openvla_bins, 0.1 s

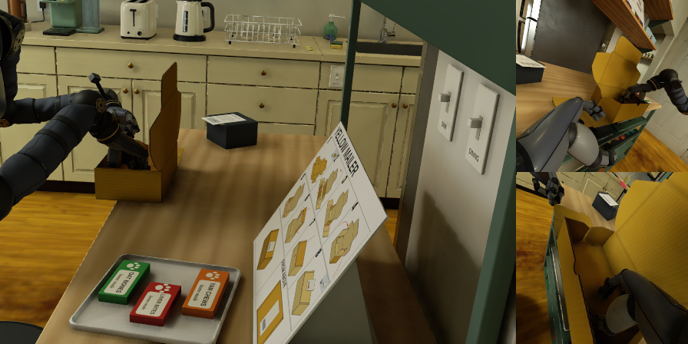R -311 23 1417, -9 94 32, 73 -16 66, 24, tips 15 24 124, 23 58 123, 6 69 125, -10 40 66, -21 39 59. L -405 -100 1668, -17 71 -69, -95 5 29, 63, tips 15 -8 125, 24 -86 125, 6 -86 125, -10 -41 66, -21 -39 59. Base. Camera 1425, 5 -93 -35

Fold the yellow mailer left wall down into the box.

132 127 134 126 132 130 77 128 128 128 128 131 129 128 128 128 128 128 128 128 128 128 128 128 128 128 128 128 167 128 128 128 128 128 128 128 128 128 128 128 128 128 128 128 128 128 128
